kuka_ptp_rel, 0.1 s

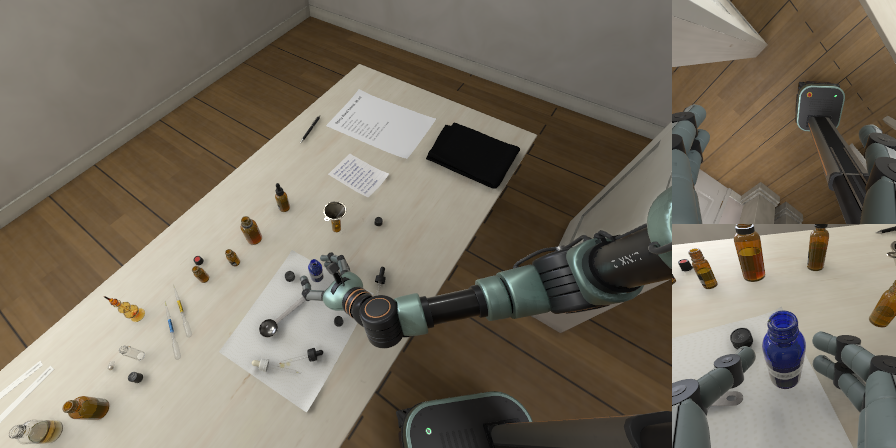R joints -13 12 91 130 55 -7, 445 -477 37, 48 -72 -50, -83 -56 2, 49, tips 0 -34 146, 12 32 146, -12 33 147. L joints -2 147 113 -36 69 -77, 411 363 502, 0 0 -100, 0 -100 0, 126, tips 0 75 145, 12 -74 147, -12 -74 147. Torso joints 910. Camera 410 -144 761, -3 -53 -85, -99 13 -5

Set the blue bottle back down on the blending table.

R: PTP_REL {A1 -1.28, A2 -1.07, A3 2.41, A4 -0.56, A5 0.84, A6 -0.94}
R: GRIP(49.3)
